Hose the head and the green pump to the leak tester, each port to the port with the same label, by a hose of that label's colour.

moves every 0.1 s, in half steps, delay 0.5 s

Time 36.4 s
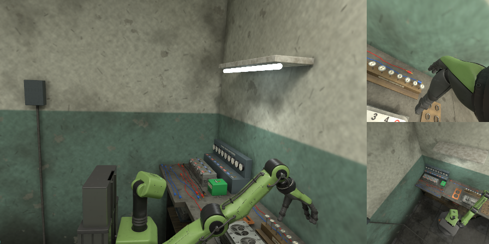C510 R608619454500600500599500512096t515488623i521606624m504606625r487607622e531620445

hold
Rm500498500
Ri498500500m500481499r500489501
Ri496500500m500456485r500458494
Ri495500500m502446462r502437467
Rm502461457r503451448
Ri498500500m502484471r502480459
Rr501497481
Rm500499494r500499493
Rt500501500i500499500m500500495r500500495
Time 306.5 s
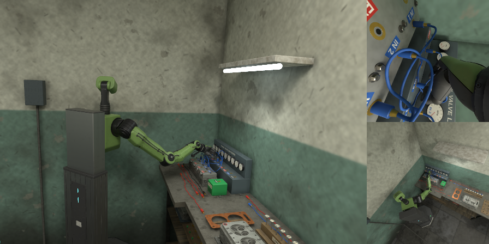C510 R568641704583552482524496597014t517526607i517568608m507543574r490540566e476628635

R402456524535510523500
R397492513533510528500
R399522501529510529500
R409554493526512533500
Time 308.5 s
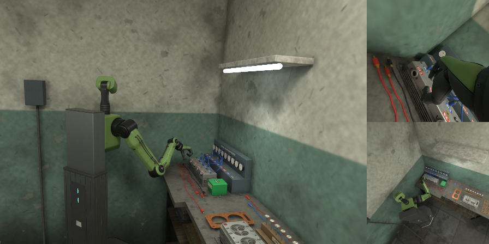C510 R515649708537593506563470571014t517526607i517568608m507543574r490540566e460645626

R500500500 B499500443
B499500457
B499500475
R499498503
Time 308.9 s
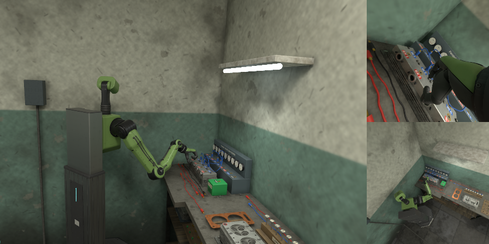C510 R527649684538592501573470561014t517526607i517568608m507543574r490540566e460645611

hold
hold
R500500500
hold
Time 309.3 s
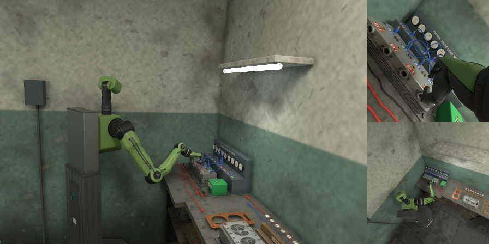C510 R534649663538592496581469551014t517526607i517568608m507543574r490540566e457645599

hold
R478502509511506506500
R455506518523512515500
R436516523535520523500
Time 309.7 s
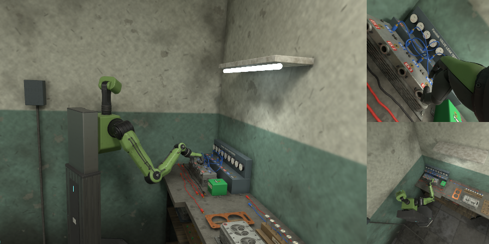C510 R534649663538593496581470551014t517526607i517568608m507543574r490540566e457645599

R429528526541526529500
R426534531544530534500
R426536536543530537500
R425546538540528536500
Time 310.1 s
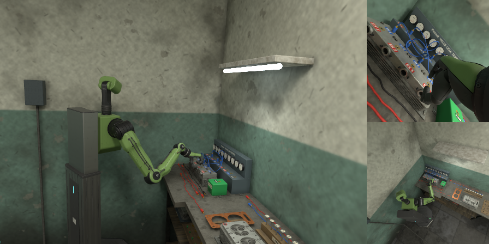C510 R530650665533594501584470545014t517526607i517568608m507543574r490540566e455646600

R428556535535524534500
R451556524522516523500
R477548511511506513500
R493530503
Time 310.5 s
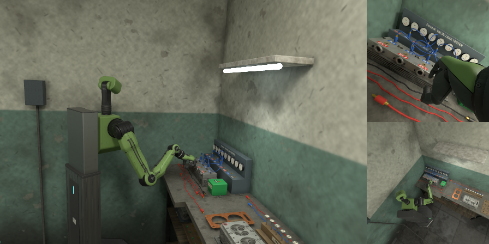C510 R514656672514596525596480520014t517526607i517568608m507543574r490540566e446651602

R498514501
hold
hold
hold
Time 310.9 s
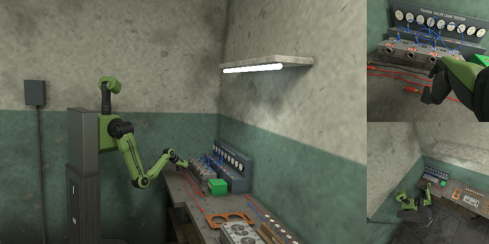C510 R504666677502591541600495506014t517526607i517568608m507543574r490540566e436655603

R500500500
R499500503
R495506519501498504500
R489514537502494506500
R486528542504494505500
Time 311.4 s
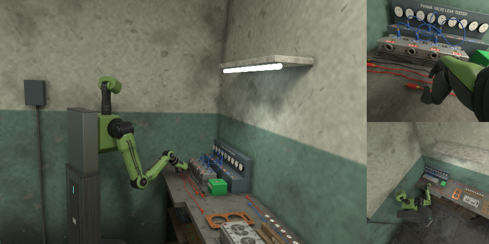C510 R503668677502591541600495506014t517526607i517568608m507543574r490540566e435656602

R487538537504494505500
R491534525
R496524510501498502500
R492512501
R484504498500498500500
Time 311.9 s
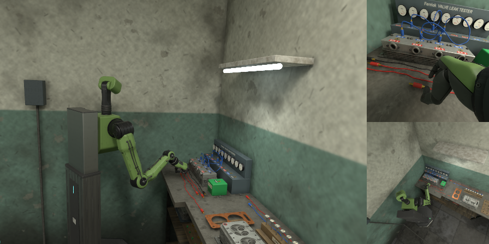C510 R501671683498590543600498509014t517526607i517568608m507543574r490540566e433656607

R482500498503498501500
R484504498
R489506500
R494506500
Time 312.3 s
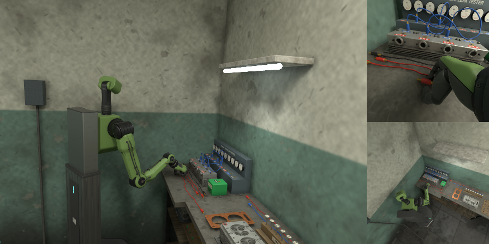C510 R500677686495590543599500511014t517526607i517568608m507543574r490540566e431657609

R498504501
hold
hold
hold
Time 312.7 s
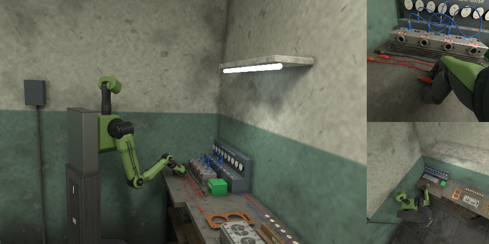C510 R497677686494589544599500512014t517526607i517568608m507543574r490540566e428658608

Rt500504500i500495500
hold
Rt500504500i500495500
Ri501495500
Rt500502500i501495500
Rt500502500i501495500
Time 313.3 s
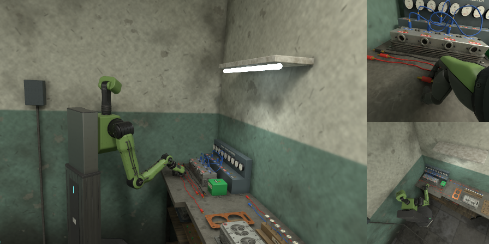C510 R496678686494589544599501512014t517526607i517567608m507543574r490540566e428658608

Rt500503500i500495500
Rt500499499i500499499
Rt501509495i502491495m500500498r500500498
Rt503519489i504483488m500500497r500500497
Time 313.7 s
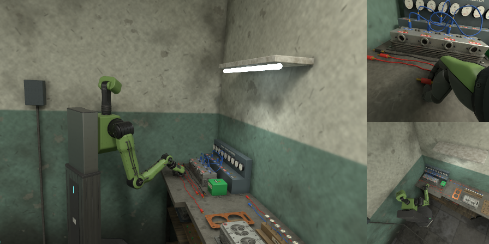C510 R496678686494589544599501512006t517531607i518561608m507543574r490540566e428658608

Rt504525485i505479484m500500497r500500497
Rt503523485m500500497r500500497
Rt502524484i505477483m500500497r500500497
Rm500500497r500500497
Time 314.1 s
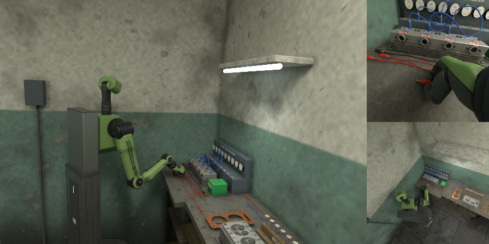C510 R497678686494589544599501512004t517532606i519558608m507543574r490540566e428658608

Rm500500497r500500497
hold
Rm500500497r500501497
hold
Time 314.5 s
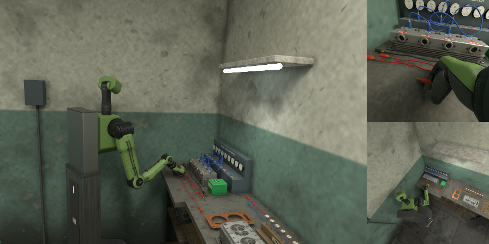C510 R496678686494589544599501512000t519535606i519557607m507543570r490540562e428658608

Rt503523484m500500497
R500498500m500501498r500501499
R500490500
R501476502499498498500
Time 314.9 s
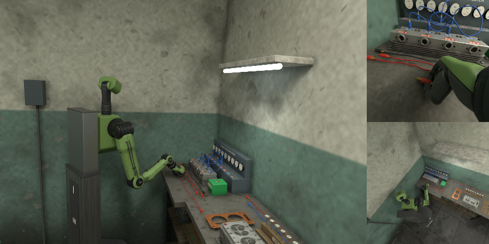C510 R496678686494589544599501512000t518535606i519557608m507543567r490540559e428658608

R506452504498496494500m500501499r500501499
R515426505494492490500
R528398506487482477500
R541386505480472465500
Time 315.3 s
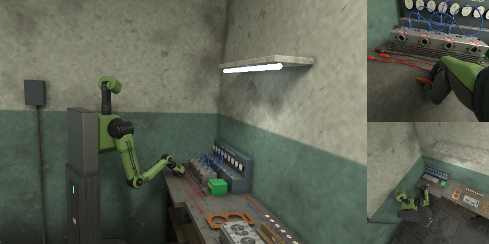C510 R496677686494589544599501512000t518535606i519557608m507544563r490542557e428658608

R551386499472466457500
R558398490466466453500
R565410479462468453500
R568426466457472457500
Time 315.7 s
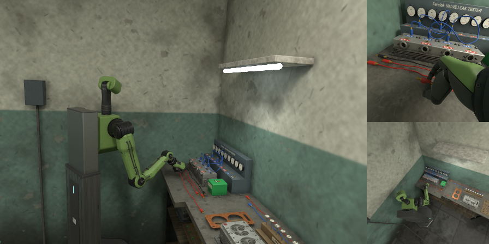C510 R499666687497591542599495516001t518535606i519557608m507545562r490543556e434656612

R574444449450478462500
R583460433446482466500
R589476422444488473500
R596488417446492478500
